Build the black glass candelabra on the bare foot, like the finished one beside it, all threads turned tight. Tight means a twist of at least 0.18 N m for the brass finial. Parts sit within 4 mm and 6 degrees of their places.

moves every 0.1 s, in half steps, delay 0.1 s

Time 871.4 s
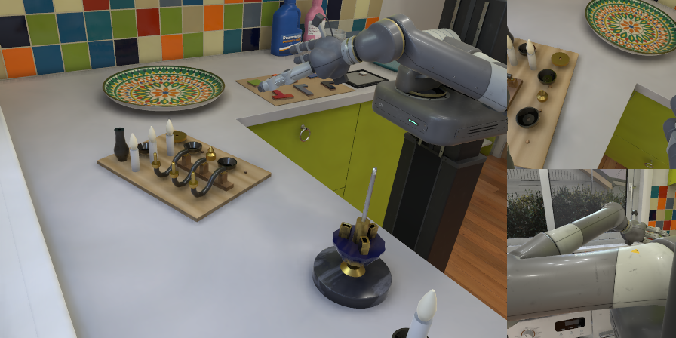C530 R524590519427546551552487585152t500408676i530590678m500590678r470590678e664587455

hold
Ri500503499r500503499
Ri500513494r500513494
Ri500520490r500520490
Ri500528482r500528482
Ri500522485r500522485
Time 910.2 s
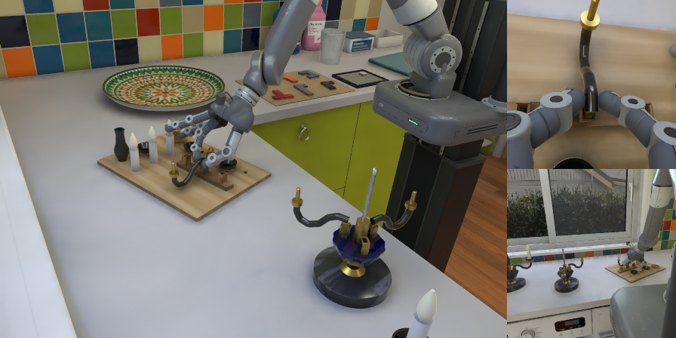C530 R475640495446573459428484567011t500481676i530622660m500516679r470625657e561504535

Rt500520492i500498501m500476488r500493506
Rt500527488i500494505m500467481r500493506
Ri500493506r500492506
Ri500494504m500467481r500492506
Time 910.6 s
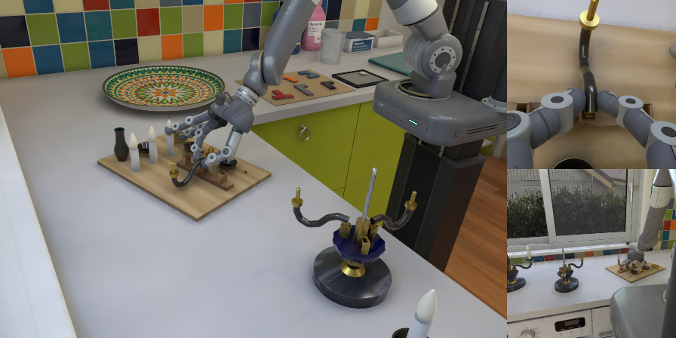C530 R475640495446573459428484567007t500483675i530615665m500514678r470619662e561504535

R500498502i500495504r500492506
R500488502i500495503r500492505
R500476502i500494504r500492505e513488518
R500470502r500492505
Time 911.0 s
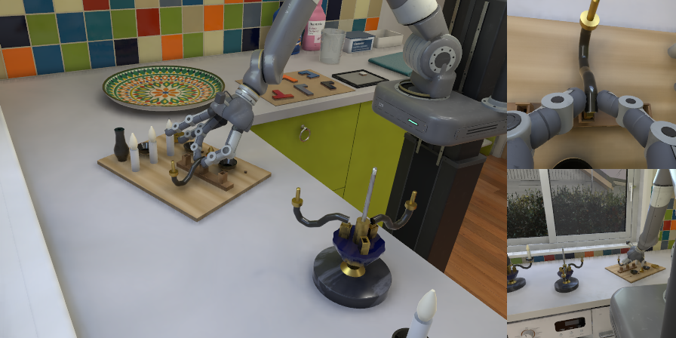C530 R475638495446573459428484567007t500484675i530609669m500514678r470609669e562504536

R500470502t500524489i500495503m500466481r500492505
R500474500r500492504
R502478500
R500486500i500498501r500495502
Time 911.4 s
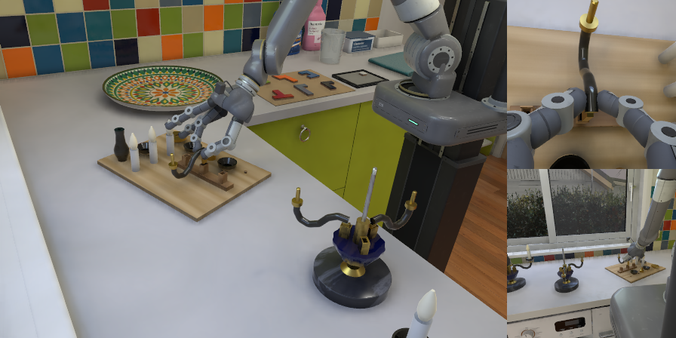C530 R475633495446573459428484567007t500484675i530603673m500514678r470599674e565500539

Ri500498501m500466480r500496502
hold
hold
R505482497500498500500i500498501
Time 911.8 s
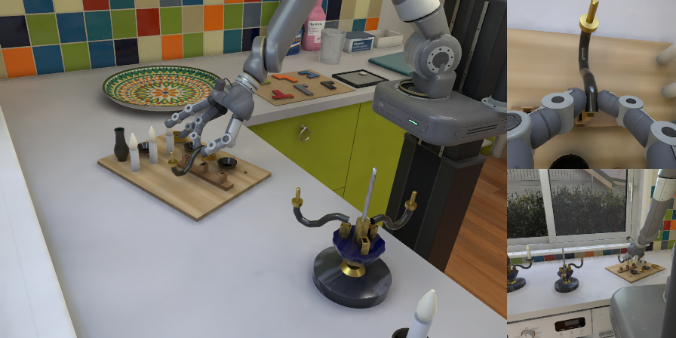C530 R475631495446573459428484567007t500484675i530602674m500514678r470595676e567500540

R509464491
R519452479500496500500
R534450463500492502500
R544446448498488502500
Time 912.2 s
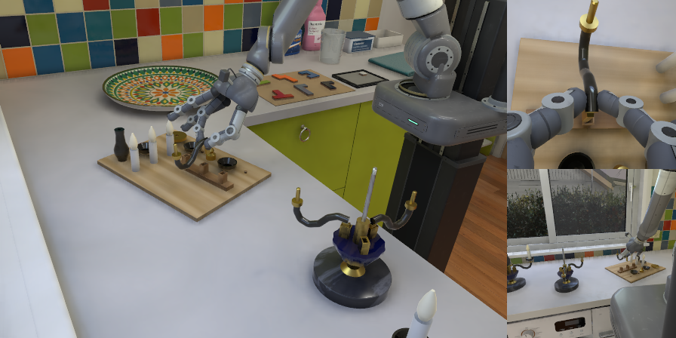C530 R478624492447573457426484565007t500484675i530600674m500514678r470594676e572496541

R554442437498484502500
R556442438498484502500e556474506
R558442436498486500500
R556442436498486500500
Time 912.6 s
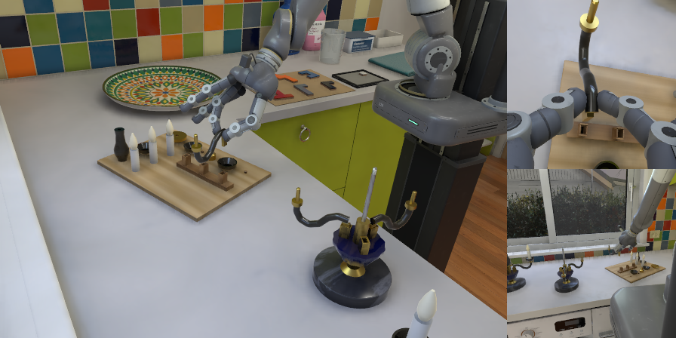C530 R490611478450572451420484557007t500484675i530600674m500514678r470594677e584490542

R557440434498484502500
R559440434498484502500
R556440436498484500500
R557440434498484500500
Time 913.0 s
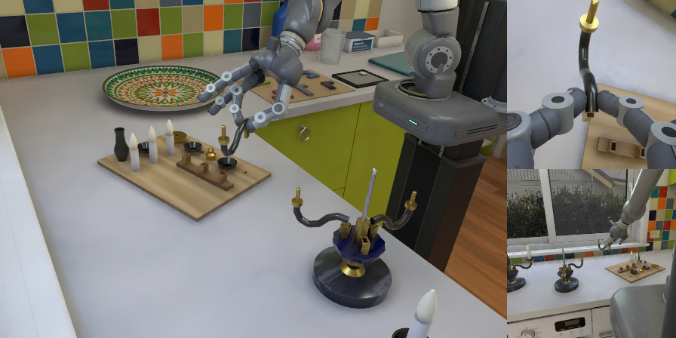C530 R503598464455571445414483548007t500484675i530600674m500514678r470594677e598485539

R557440434498486500500
R556440436498486500500
R556440436498484502500
R554440435498484502500
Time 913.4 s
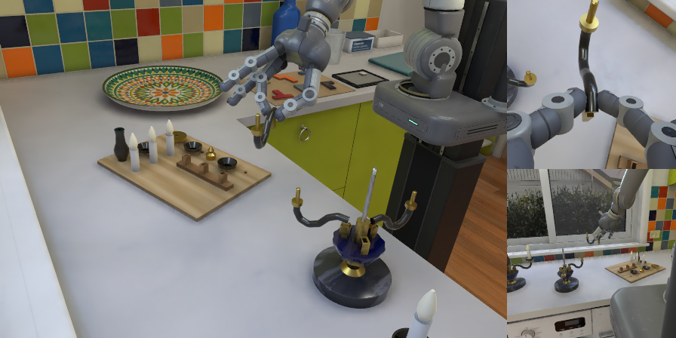C530 R515585449461570440409483539007t500484675i530600674m500514678r470594677e610483537

R554440435498486500500
R557442434498484500500
R559446432498484502500
R561452428496484501500
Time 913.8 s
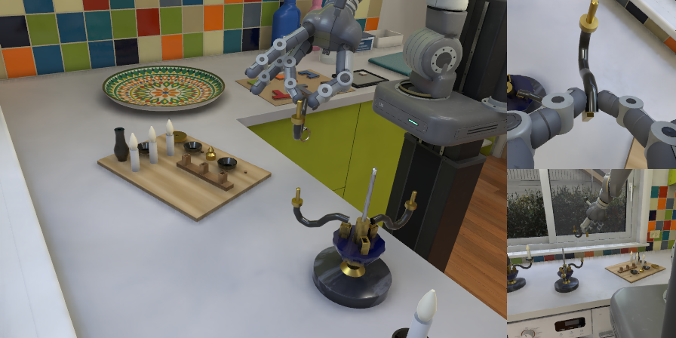C530 R528572435468569435406483528007t500484675i530600674m500514678r470594677e618482537

R563462429496484499500
R564476427498482500500
R562496426498482502500
R557524432496484501500
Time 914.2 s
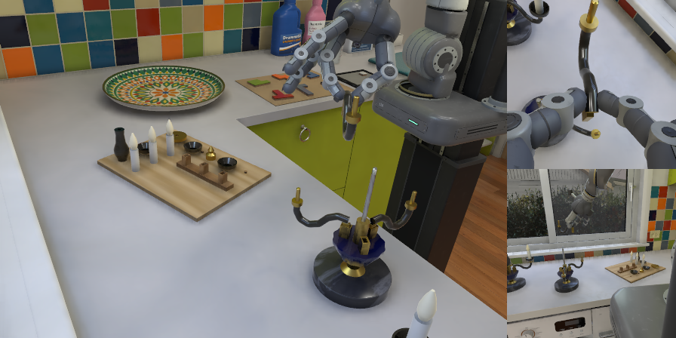C530 R542565418476568431403482516007t500484675i530600674m500514678r470594677e620482536

R549546441496488499500
R539570455498490500500
R529588466498492500500
R520594477498494500500e410518482
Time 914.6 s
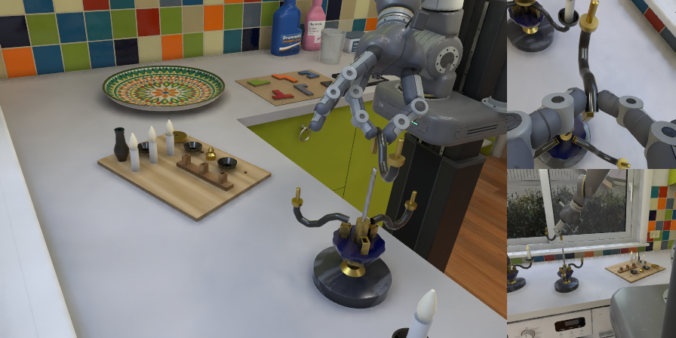C530 R553577406482567428402482507007t500484675i530600674m500514678r470594677e610483532

R510590485e390528493
R505586495
R502582498500498500500
R502576498e382556502
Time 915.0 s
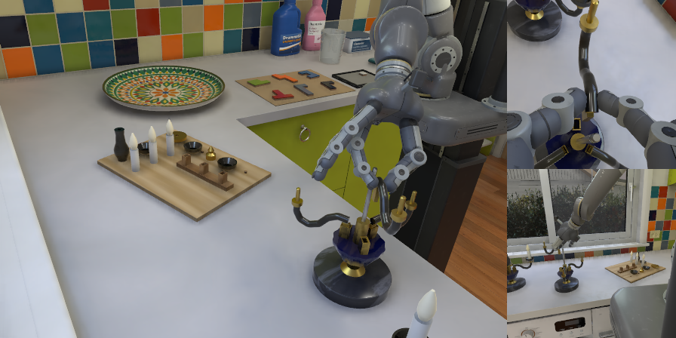C530 R556597403484567428402482505007t500484675i530600674m500514678r470594677e588489530

R502570498498500500500e401556499
R502558500e423550499
R500540502t500523490i500498500m500465479e448538498
R500524502e470522497
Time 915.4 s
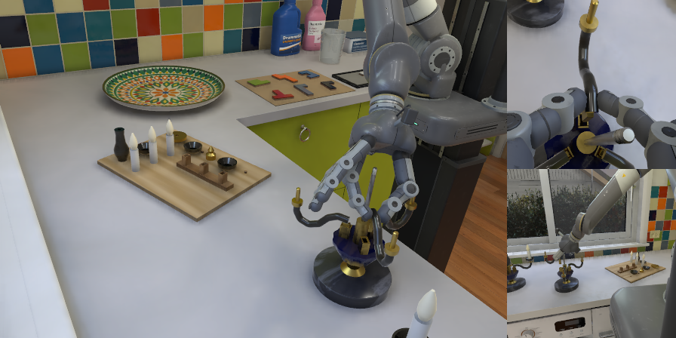C530 R556611403484567427402482505007t500484675i530600674m500514678r470594677e566501529

Re488510498
Ri500496501
hold
R500500502
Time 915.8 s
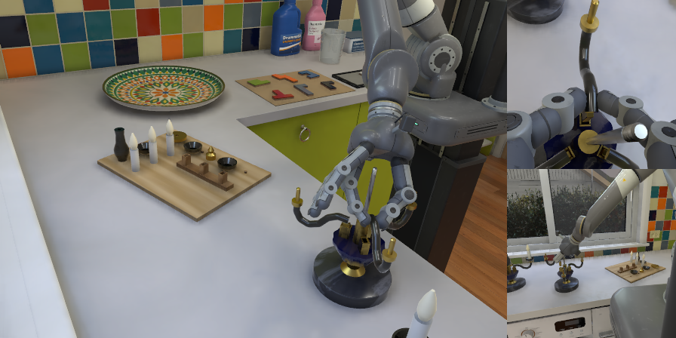C530 R556613403484567427402482505007t500484676i530596675m500514678r470594677e562504529

R500502500
R498506500
R498508502
R498510502
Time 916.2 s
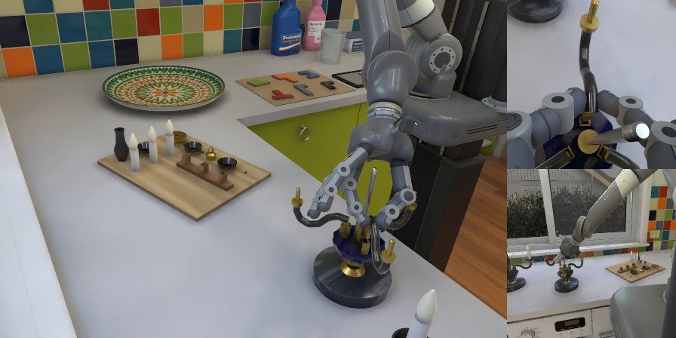C530 R556614403484567427402482505007t500484676i530594676m500514678r470594677e562505529

R498510502
R498510502
R500510502
R500510500
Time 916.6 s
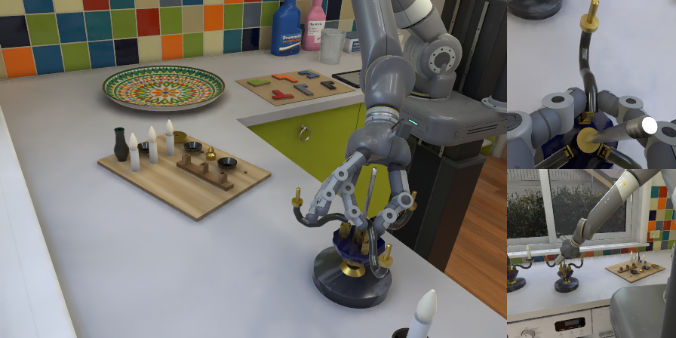C530 R555617403484567427402482505007t500484676i530594676m500514678r470594677e559507529

R500510500
R500510500
R500510502
R500510502
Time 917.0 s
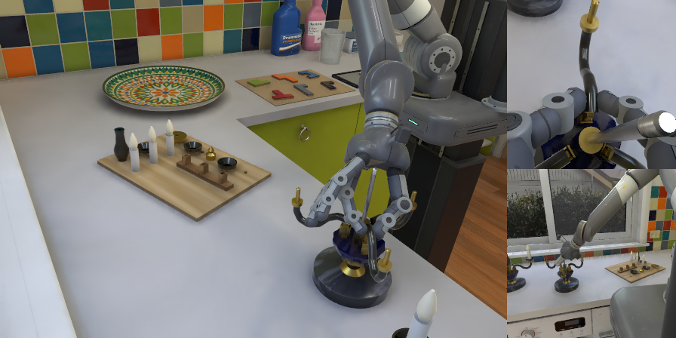C530 R555619403484567427402482505007t500484676i530594676m500514678r470594677e557509528

R500510500
R500510500
R500510500
R500510500
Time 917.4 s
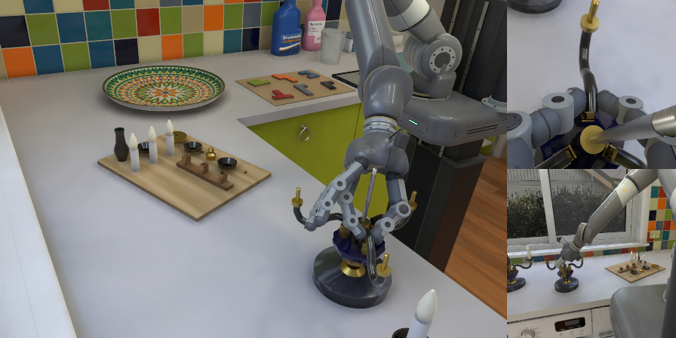C530 R555621403484567427402483505007t500484676i530594676m500514678r470594677e555511528

R500508500
hold
hold
hold
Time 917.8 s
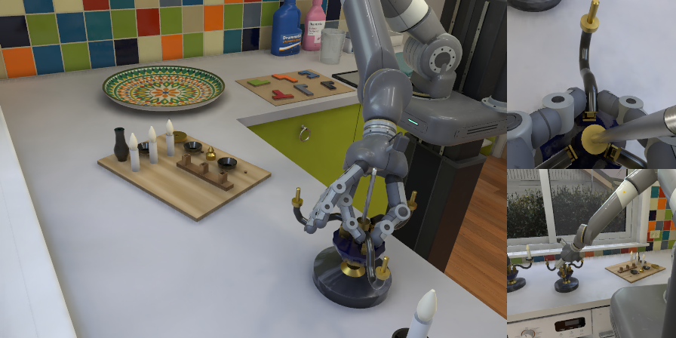C530 R555622403484567427402482505007t500484676i530594676m500514678r470594677e553512528

Rt500514494m500477489
Rt500502499m500496498
Rt500499500m500501500
R500502502t500497500m500502500
Rt500496500m500503500
R500498502t500494500i500506498m500505500r500506497
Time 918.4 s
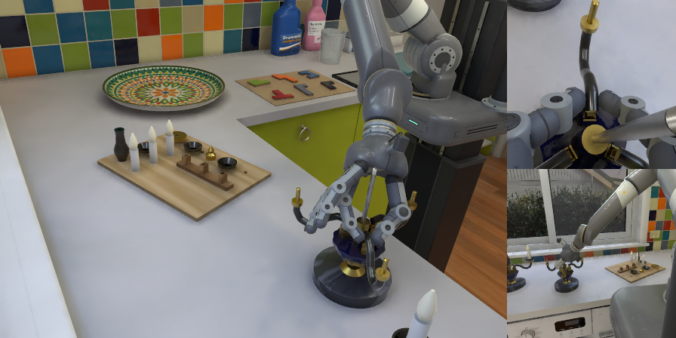C530 R555623403484567427402482505011t500482676i530594676m500517679r470594677e553512528

R502486502t500491500i500518491m500508500r500517491
R501474504t500494500i500518490r500517491
R501464506i500516490r500516490
R501462508i500515489r500514490
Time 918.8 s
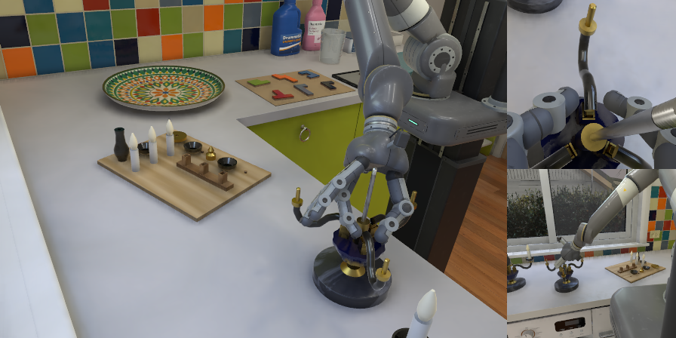C530 R555620404484567427402483505025t500475676i530608669m500523679r470608670e556510529

R503470507r500512490
R502480502i500508493r500509492
R500490500
Ri500502498r500505496
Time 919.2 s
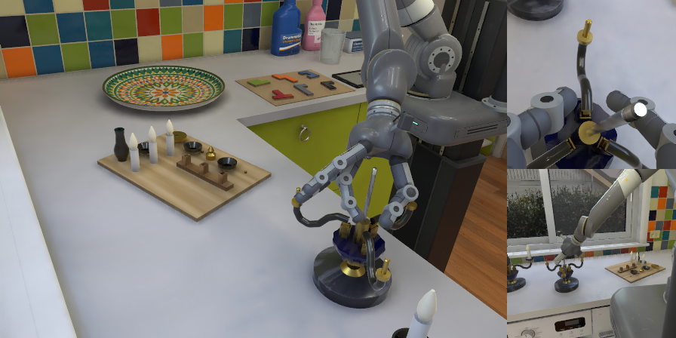C530 R556613405484567427402482505028t500474676i530622659m500525679r470620661e562504531

Ri500502499r500505496
hold
R500496500t500496500m500503500r500504497
R500480500t500488500m500511500
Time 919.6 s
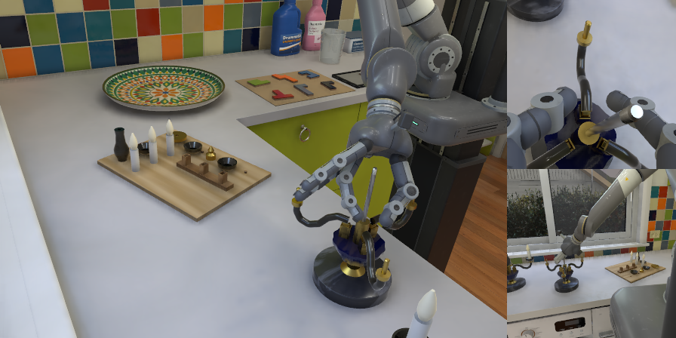C530 R556613405484567427402482505028t500474676i530625656m500525679r470623659e563503531

R500460502t500480500m500519500
R499438504t500481500m500519500
R497422504m500513499
R495416507
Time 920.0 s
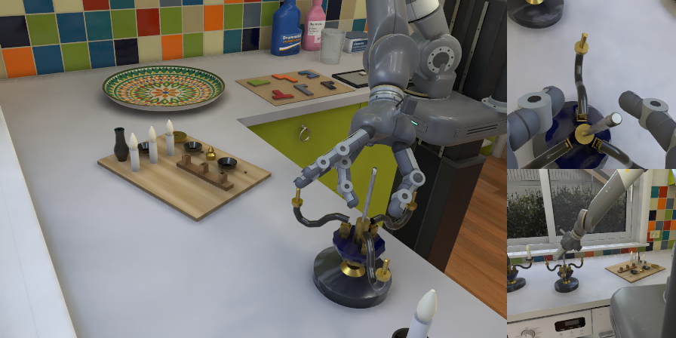C530 R556605405484566427402483505059t500458676i530625657m500540679r470624658e572496533

R490414515
R482416524502502500500
R472420540502504498500
R466432553502504498500
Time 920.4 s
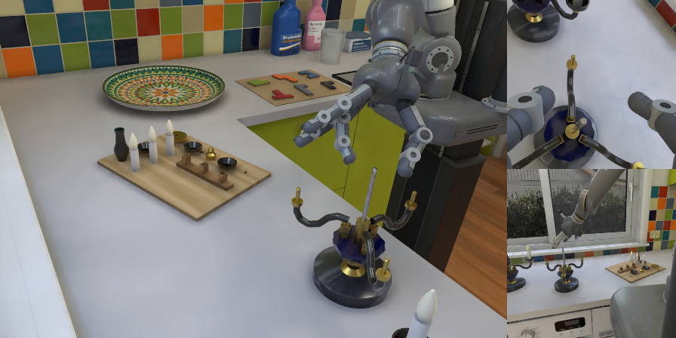C530 R553586409484567428402482506071t500452676i530625657m500547678r470624658e598486534

R451454569502506498500
R445476581503506496500
R443500584503506496500
R440516586503508496500
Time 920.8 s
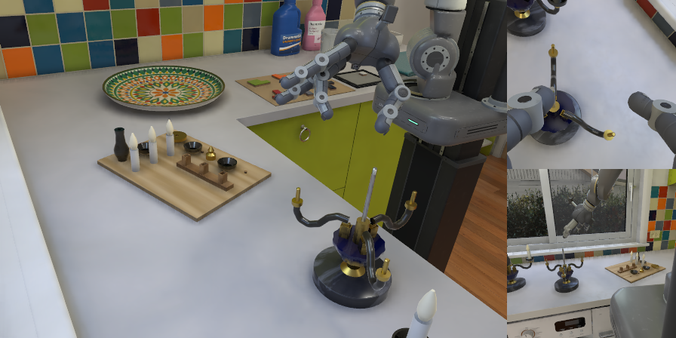C530 R544575423482568429402484510072t500452676i530625657m500547678r470624658e618482535

R440530586503508496500
R443536584503508496500
R443538582503508496500
R443540582503508496500
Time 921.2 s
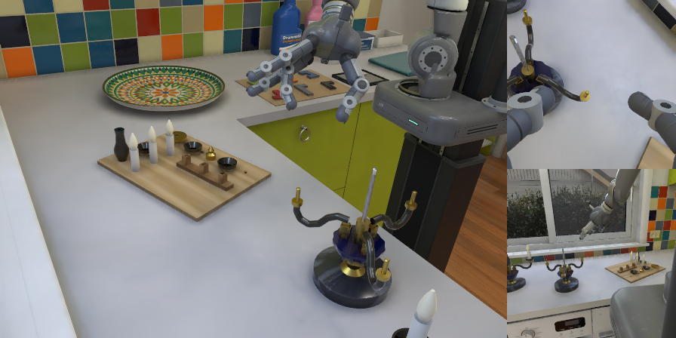C530 R531580442480570431402486515072t500452676i530625657m500547678r470624658e617482536

R445540583503508496500
R445540583505508497500
R445538581505508497500
R445538581503508496500
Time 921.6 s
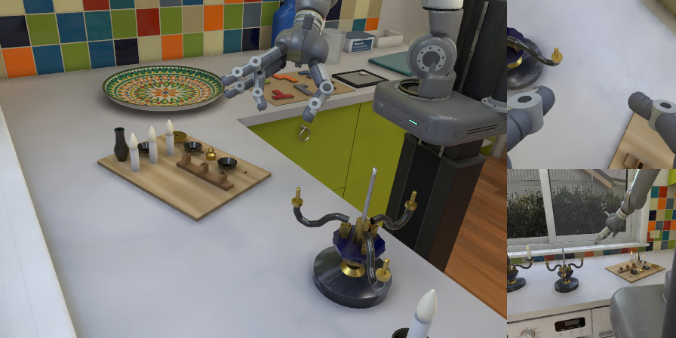C530 R518589460478572434403489521072t500452676i530625657m500547678r470624658e607483541

R445538583502508498500
R445538583502508498500
R445538581503508496500
R445540581503508496500
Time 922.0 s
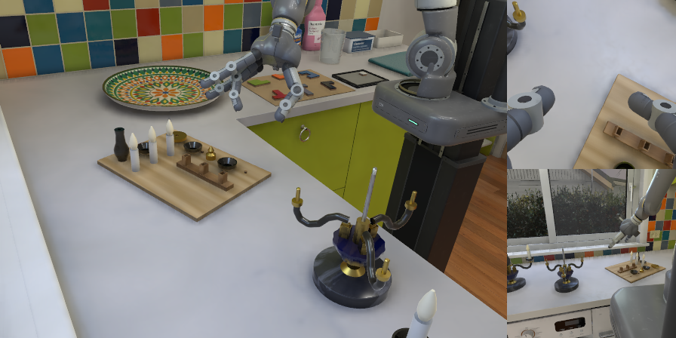C530 R506597478475573436404490526072t500452676i530625657m500547678r470624658e596486548

R445538583503508496500
R445538583503508496500
R445538581503508496500
R445538581503508496500e455530544
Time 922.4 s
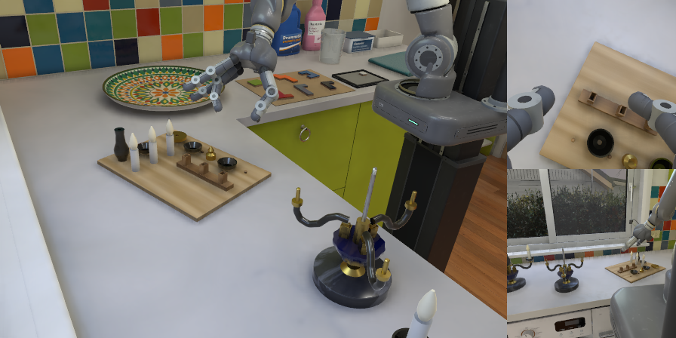C530 R494606496475575438405493531072t500452676i530625657m500547678r470624658e585491556

R445538581502508498500e455532544
R445538583502508498500
R445538581503508496500
R445538581503508496500
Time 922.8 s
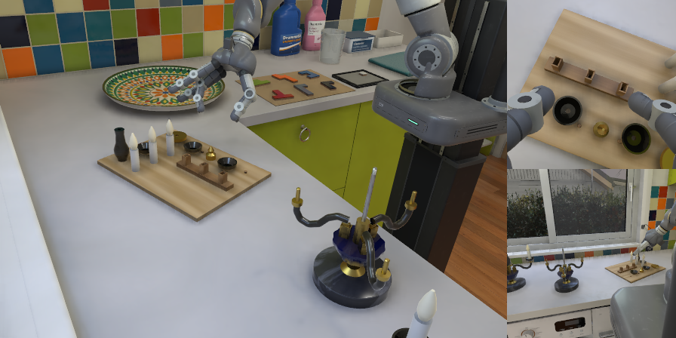C530 R482615515473576441407495536072t500452676i530625657m500547678r470624658e574498565

R445538581502508498500
R445538581500508498500
R445538581501508496500
R446536579503508496500
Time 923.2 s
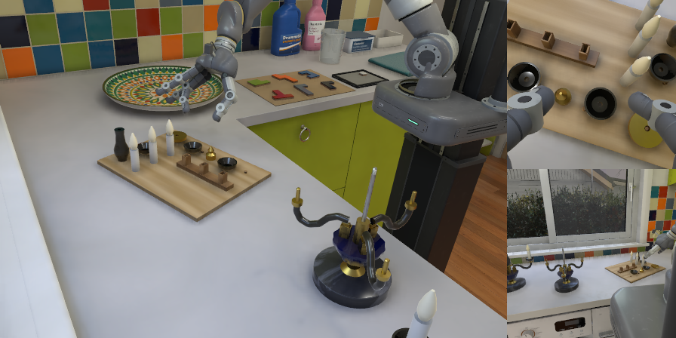C530 R469623533472577443409498541072t500452676i530625657m500547678r470624658e565507572

R450534573502508498500
R458534564502506498500
R468534550502506498500
R477534531
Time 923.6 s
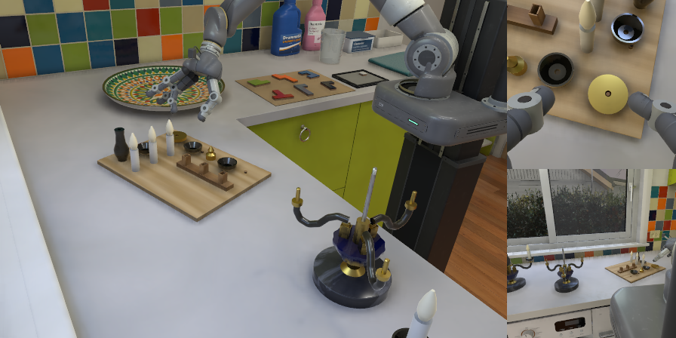C530 R458631549472579445411500546072t500452676i530625657m500547678r470624658e556517578

R490530513
R497522504
hold
hold
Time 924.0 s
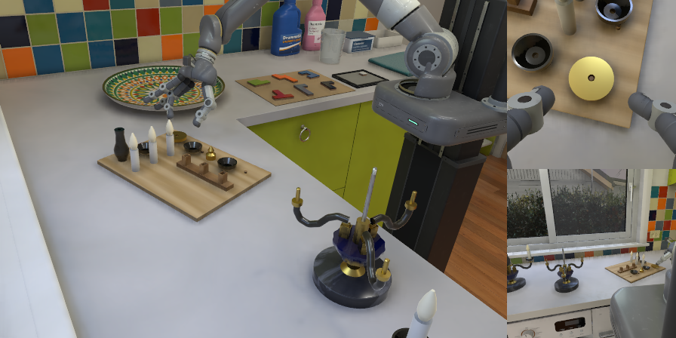C530 R455638553471579446412500547072t500452676i530625657m500547678r470624658e553523580

hold
hold
R497510493
R492520487
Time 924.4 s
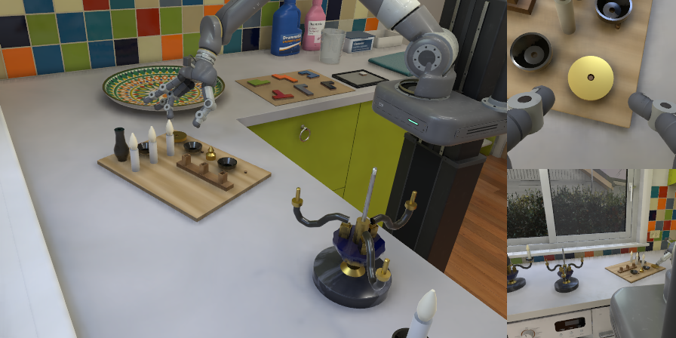C530 R455638553471579446412500547072t500452676i530625657m500547678r470624658e553523580

R489528480498502500500
R487532478
R489532480
R491528480
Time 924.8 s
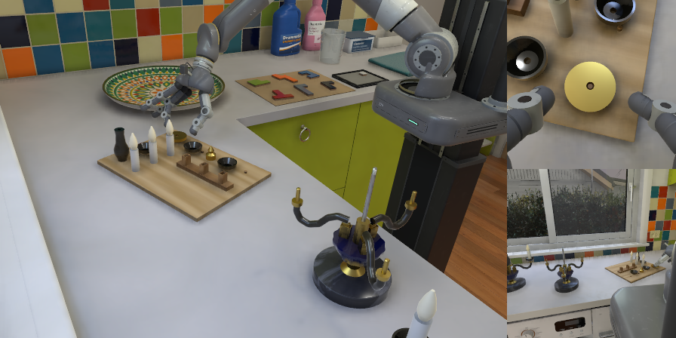C530 R453644550471579446412501548072t500452676i530625657m500547678r470624658e549527580

R492520485
R495512491t500504500m500496500
R499506496t500512500m500488500
R498502498
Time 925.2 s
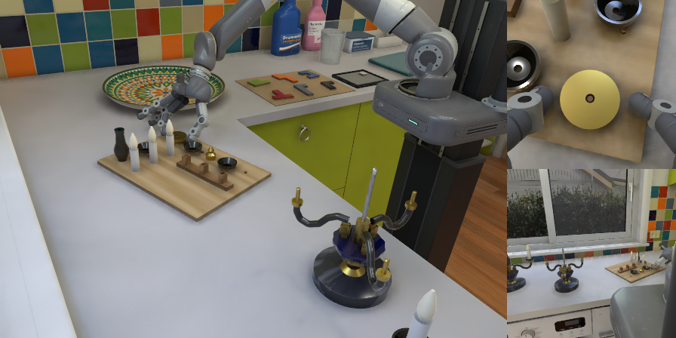C530 R451649546471579445412501548071t500452676i530625657m500546678r470624658e547530579

Rt500503500m500498500
Rt500506499i500498501m500493499r500499500
Rt500510498i500495505m500487497r500496504
Rt500514497i500492506m500481496r500492507
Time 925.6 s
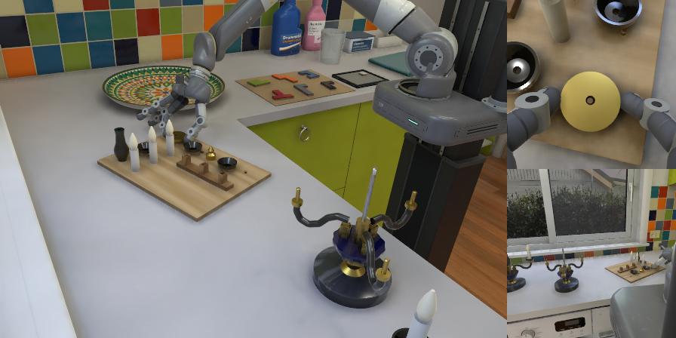C530 R451649546471579445412501548056t500459676i530624658m500538678r470623658e546530579

Ri500492506r500492506
Rt500514497i500492506m500484496r500491506
Ri500492506r500493505
Ri500492505r500492505
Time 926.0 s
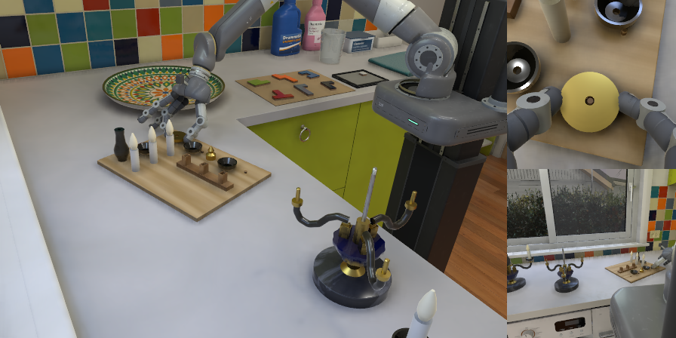C530 R451649546471579445412501548050t500461676i530615664m500534677r470613667e546530579

R500500502i500492505r500492505
R500486500i500492505r500493504
R500466500i500492505r500494503
R500438500i500492505r500495503
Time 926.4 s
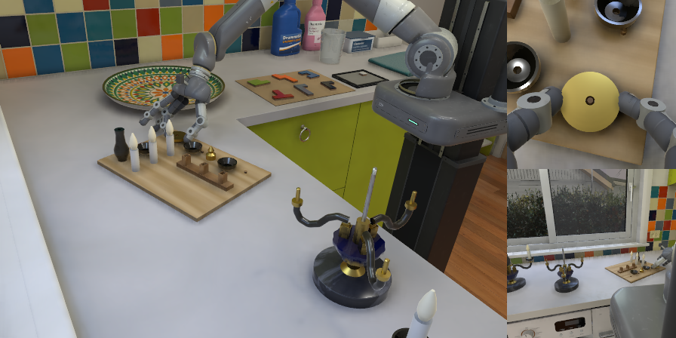C530 R451648546471579446412501548049t500461676i530606670m500534677r470604672e547530578

R502420498i500493504r500495503
R505412491500498500500
R513416482500496500500
R527430466500494500500
